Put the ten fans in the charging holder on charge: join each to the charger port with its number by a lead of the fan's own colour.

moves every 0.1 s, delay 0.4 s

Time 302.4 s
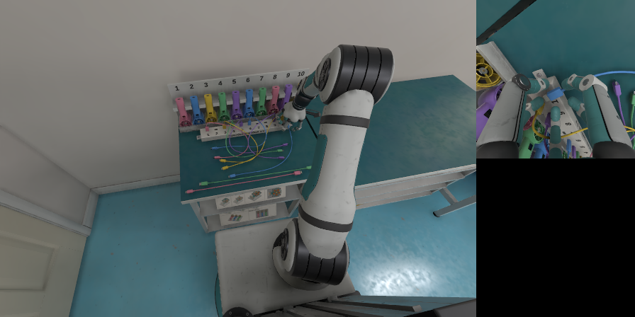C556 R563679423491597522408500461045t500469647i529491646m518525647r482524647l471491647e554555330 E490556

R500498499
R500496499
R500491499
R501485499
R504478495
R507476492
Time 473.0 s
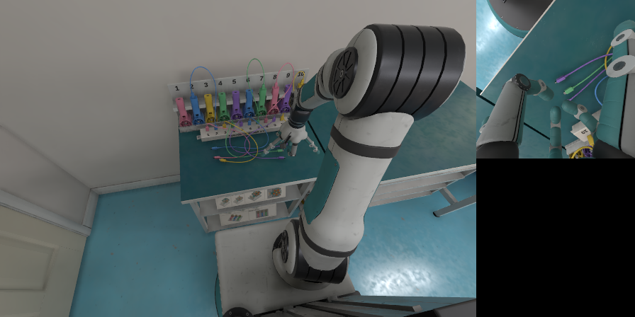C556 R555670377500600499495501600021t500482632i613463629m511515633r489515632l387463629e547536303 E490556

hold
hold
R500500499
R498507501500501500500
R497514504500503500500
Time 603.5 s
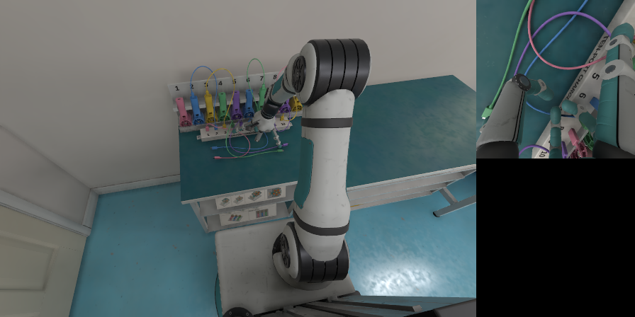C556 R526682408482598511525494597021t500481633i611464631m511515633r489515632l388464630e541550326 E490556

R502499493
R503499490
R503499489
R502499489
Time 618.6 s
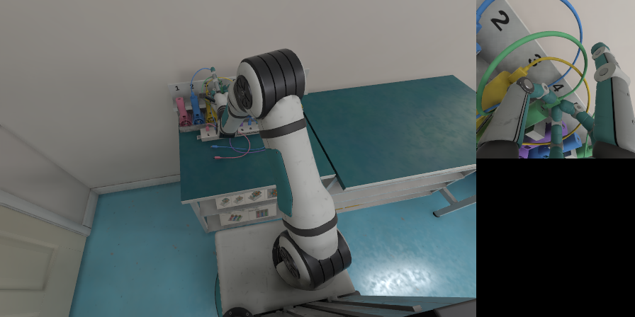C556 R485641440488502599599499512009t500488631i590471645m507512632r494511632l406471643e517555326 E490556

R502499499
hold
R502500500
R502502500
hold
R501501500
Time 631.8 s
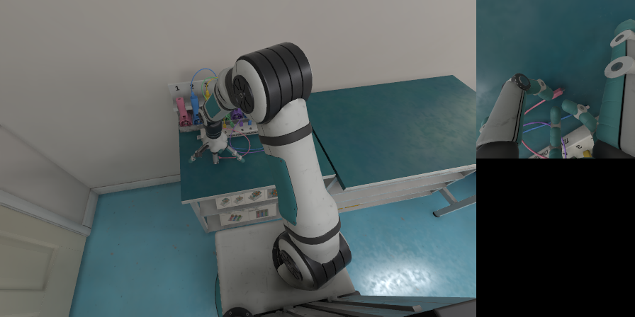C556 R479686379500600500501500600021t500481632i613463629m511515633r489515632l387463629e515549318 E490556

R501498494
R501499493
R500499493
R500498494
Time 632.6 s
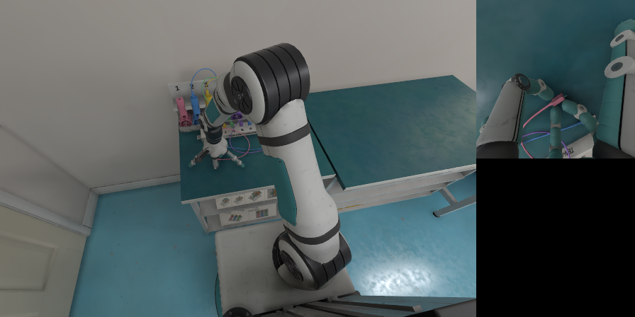C556 R479688375500600500501500600021t500481632i613463629m511515633r489515632l387463629e515549317 E490556

R501500498
R501498499
R501497499
hold
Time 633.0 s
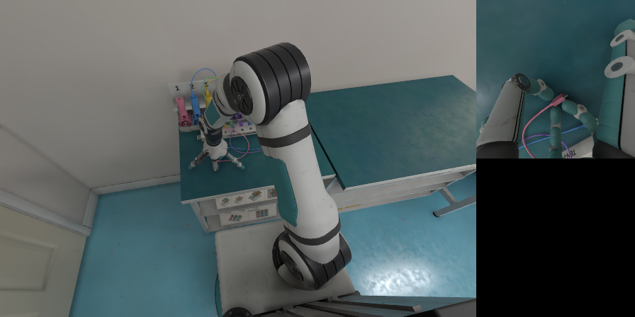C556 R479688373500600500501500600021t500481632i613463629m511515633r489515632l387463629e515548316 E490556

R501498499
R501497499
R501496499
R501495500
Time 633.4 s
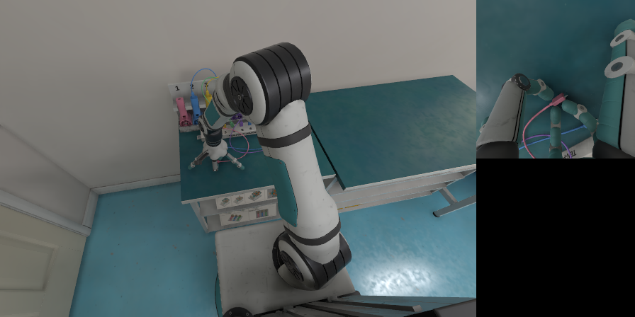C556 R479688372500600500501500600021t500481632i613463629m511515633r489515632l387463629e515548316 E490556

R502490501
R504484502
R506478503
R506474503
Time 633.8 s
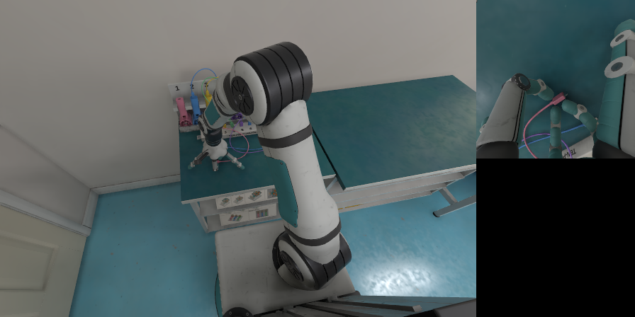C556 R479687372500600500501500600021t500481632i613463629m511515633r489515632l387463629e515548315 E490556

R505477503
R504484502
R502492501
hold
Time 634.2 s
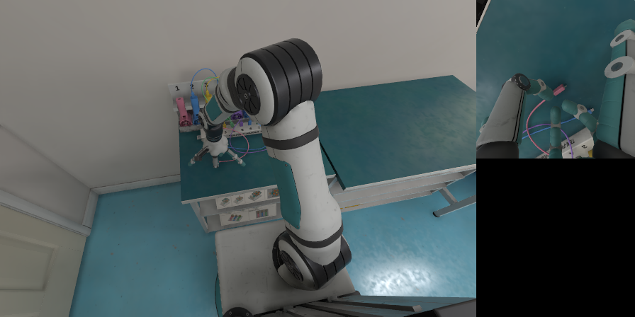C556 R481681373500600500501500600021t500481632i613463629m511515633r489515632l387463629e518545312 E490556

hold
R501499499
hold
hold
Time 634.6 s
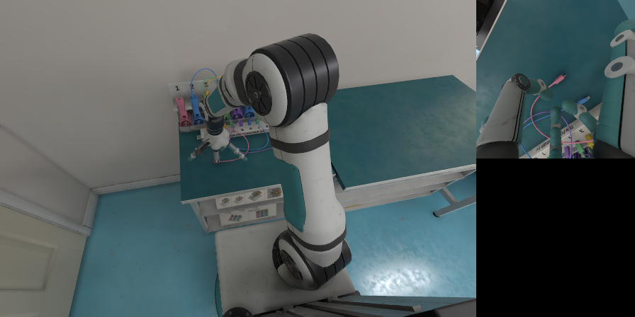C556 R482674374500600500501500600021t500481632i613463629m511515633r489515632l387463629e520543310 E490556

R501506499500499500500
R500515498500498500500
R500523497500496500500
R500526497500496500500
R501522497501497500500
R501515498
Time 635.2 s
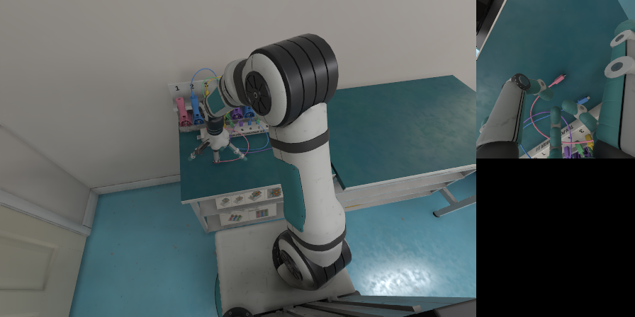C556 R482675374500600500500500600021t500481632i613463629m511515633r489515632l387463629e520543310 E490556

R501507496
R501502495
R501499494
R501498494
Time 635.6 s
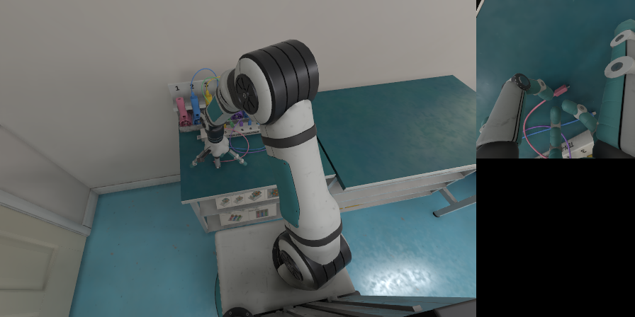C556 R481686373500600500495500600021t500481632i613463629m511515633r489515632l387463629e516547315 E490556

R501498494
R501499494
R502499494
R502499494
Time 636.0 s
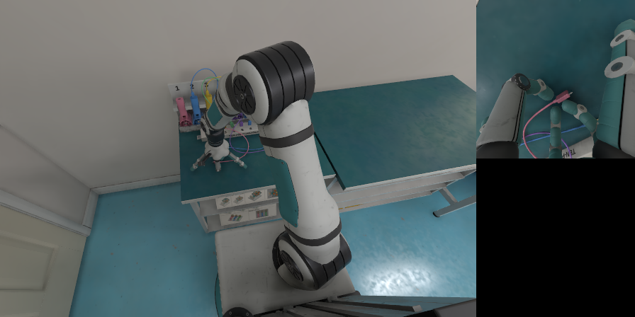C556 R481688372500600500495500600021t500481632i613463629m511515633r489515632l387463629e516547315 E490556

R501500494
R501501494
R501501495
R501501496
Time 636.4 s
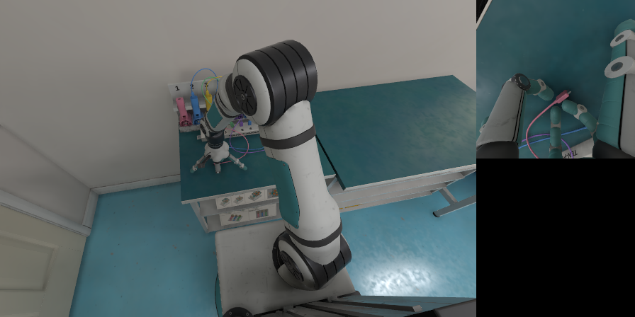C556 R481688369500600501495499600021t500481632i613463629m511515633r489515632l387463629e516547314 E490556

hold
hold
hold
hold
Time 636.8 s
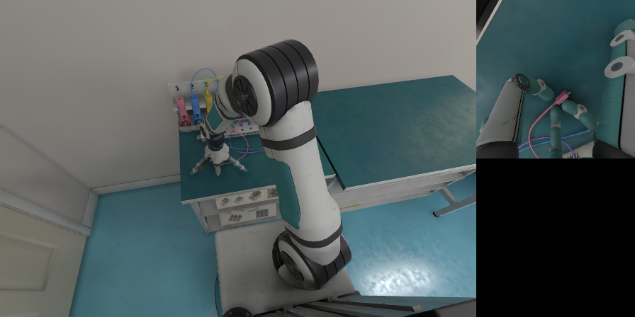C556 R482688367500600500495500600021t500481632i613463629m511515633r489515632l387463629e516546313 E490556

R498500503500489501500
R496502505499480501500
R498504503499486500500
R500505501500495500500t500502500m499498500r501499500
R501503500t500505500m497496500r503496500
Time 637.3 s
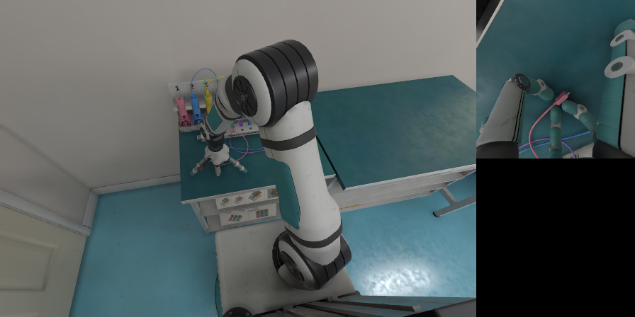C556 R482689367500600500495500600021t500481632i613463629m511515633r489515632l387463629e516546313 E490556

R501501499m497496500
Rt500505500m497496500r503496500
Rt500505500m497496500r503496500
R501501499m497496500r502496500
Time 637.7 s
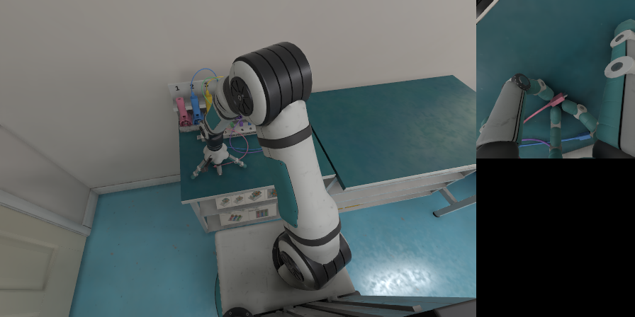C556 R480691368500600499476501597021t500481632i613463629m511515633r489515632l387463629e515548315 E490556

Rt500499500m499498500r502496500
Rt500501499i499500501m499499499r501499499l501500501
Rt500504497i496501503m498498497r502499497l504501503
Rt500506496i494502505m497497497r502498497l506502505
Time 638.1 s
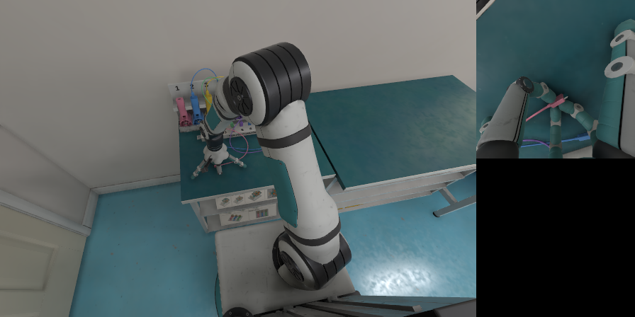C556 R480691368500600500475500597009t500488632i613463629m507510632r493511632l387463629e514548315 E490556

Ri494502505l506502505
R502498498i494502505l506502505
R502495499i494502505l506502505
R501491499i494502505m497496497r503497497l506502505
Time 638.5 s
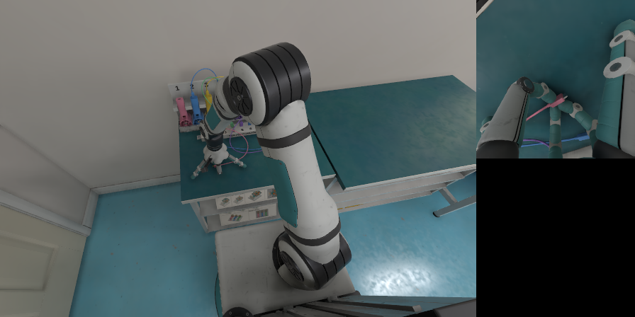C556 R480691369500600500475500597007t500488632i612463630m507509632r493509632l388463630e514548315 E490556

R501488498500499500500i494502504l506502504
R502489493500491500500i494502504l506502504
R504493486500481500500i494502504l506502504
R506494479500472500500i493502504l507502504
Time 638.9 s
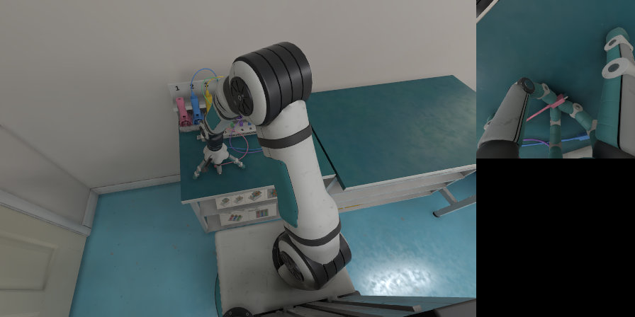C556 R480690368500600500475500597007t500489632i605466635m507509632r493510632l394466635e515548315 E490556

R510493476500465500500l507502504
R516493478500462501500
R521495483500461501500i496502502l505502502
R527497488500461500500
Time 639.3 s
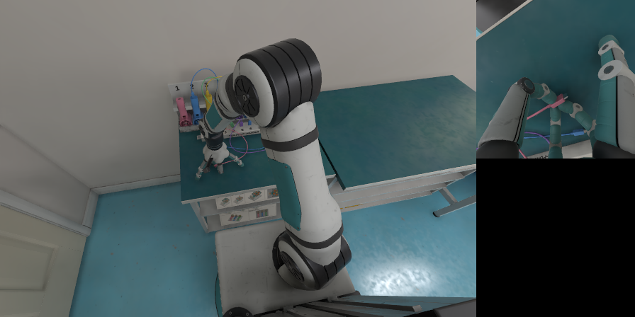C556 R481686365500600500462500592007t500489632i598468640m507509632r493510632l401468640e517545311 E490556

R532498491500461500500
R537498494500461500500
R541499498500462500500
R543499502500463499500
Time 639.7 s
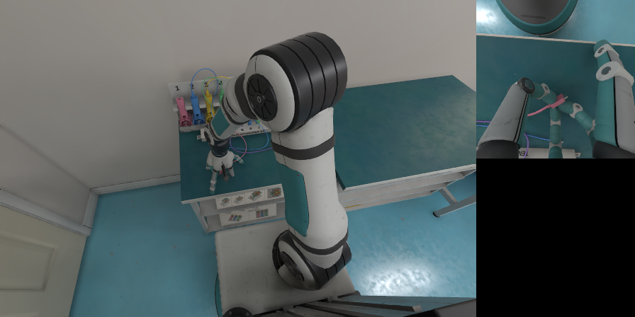C556 R487684356499600500418499558007t500489632i593470643m507509632r493510632l408470644e521540305 E490556

R544499504500463499500
R544500507501465499500
R544500510502467498500
R543501512503467496500
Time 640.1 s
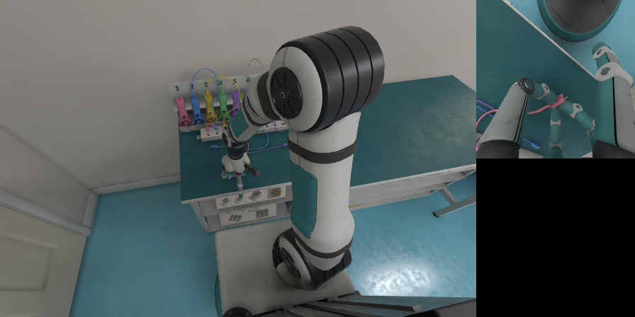C556 R503684354499600500400499502007t500489632i591471645m507509632r493510632l411471645e528537302 E490556

R542502515506468494500
R541503518509469491500
R537505518511472489500
R524506512510482490500
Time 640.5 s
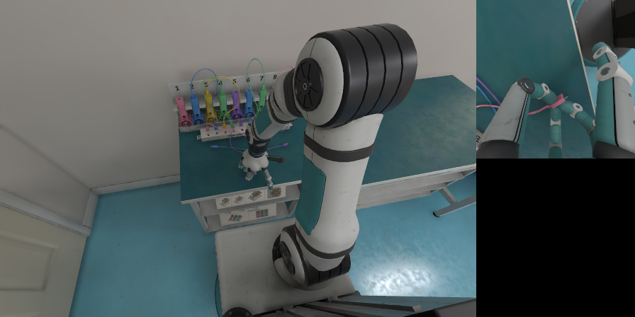C556 R522684357500600501413501451007t500489632i590471645m507509632r493510632l411471645e535536302 E490556

R511507506508492493500
R504506502507497496500
R501505501505499498500
R499503500503500499500
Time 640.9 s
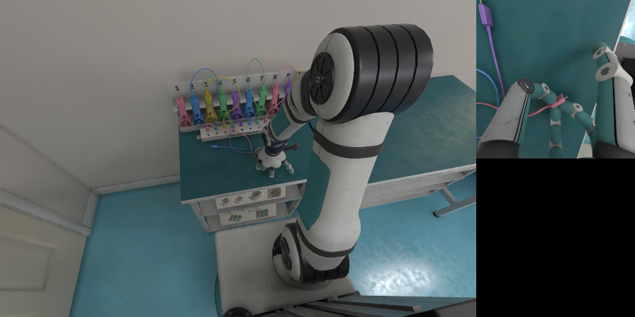C556 R539686365509599514445517418007t500489632i590471645m507509632r493510632l411471645e540537304 E490556

hold
R501499499501500500500t500503498i499500500m498498498r502498498
Rt500501500i499500500m500499500r500499500
Rt500499500i501500500m500501500r500501500
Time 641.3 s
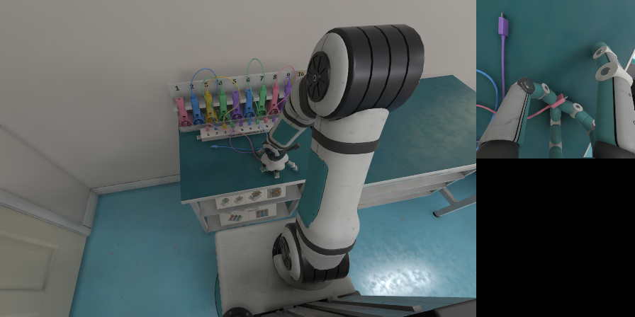C556 R542689367514596524453528416007t500489632i590471645m507509632r493510632l411471645e539538306 E490556

Ri501500500m501501500r499501500
Rt500499499
Rt500498500m501501500r499501500
Rt500495500i501500499m503504500r497504500l498499499
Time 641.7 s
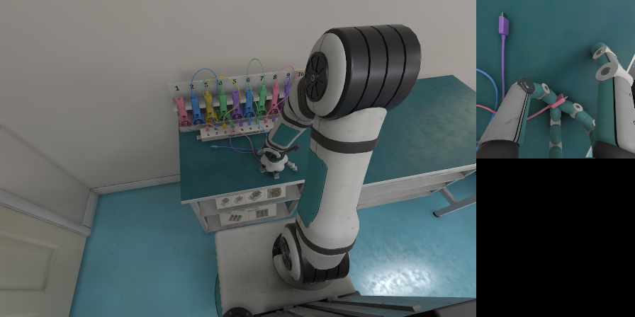C556 R542689367514596526453529417007t500489632i589471645m507509632r493510632l411471645e539538306 E490556

Rt500492500i511496493m505507500r495506500l489496494
Rt500494500i513495492m504506500r496505500l487496492
Ri513495492l484495490
Ri511496492l487496491
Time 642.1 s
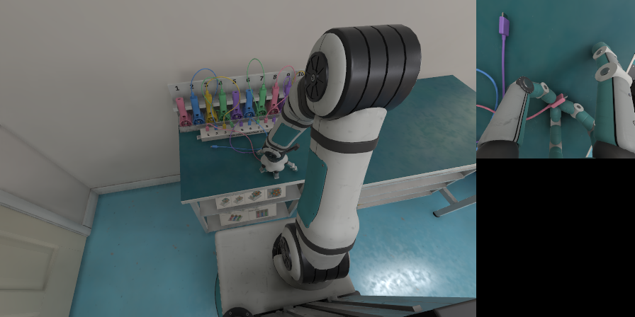C556 R542689367514596526453530417010t500487632i591471645m508510632r492511632l411471645e539538306 E490556

Ri509497492l490497492
Ri507498494l494498495
hold
R500498499
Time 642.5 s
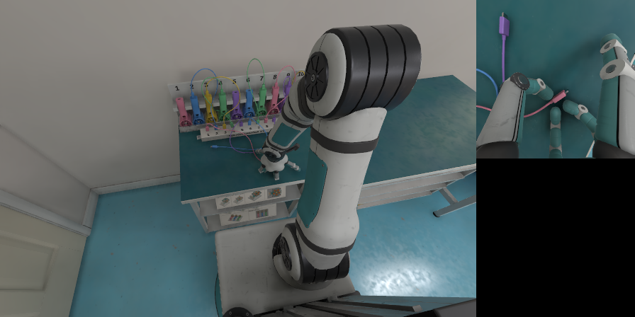C556 R542689367514596526453530417025t500480632i603467637m512517632r488516632l398467638e539538306 E490556

R500496499
R501495499
hold
hold
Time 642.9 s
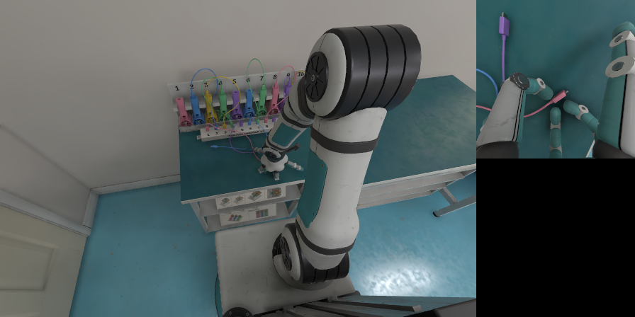C556 R542689367514596526453530417025t500479632i612464630m512517632r488517632l387464629e539538306 E490556

hold
R500499500
R501498500t500501500m499499500r501499500
R501495501498499499500r501500500
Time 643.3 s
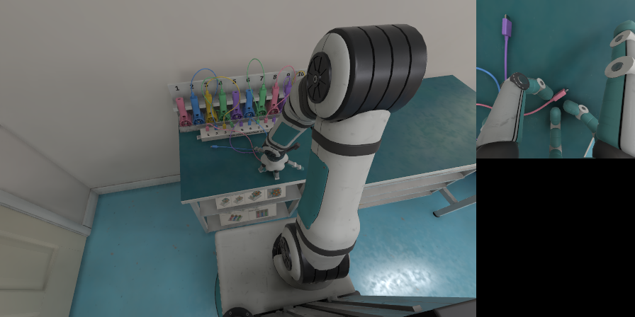C556 R542688367514596526453530417025t500479632i612464629m512517632r488517632l387464629e539537305 E490556

R501490502496498497500t500502499i498501502m498498499r502498499l502500501
R501486503493499498500t500501500i500500499m499499500r501499500l500500499
R501483504490500500500i499500500m499499499r501499499l501500500
R501481504489500504500t500500501i502499499m500499501r500500501l498500499
R501481504488501508500t500501500i501500500m499499500r500499500l499500500
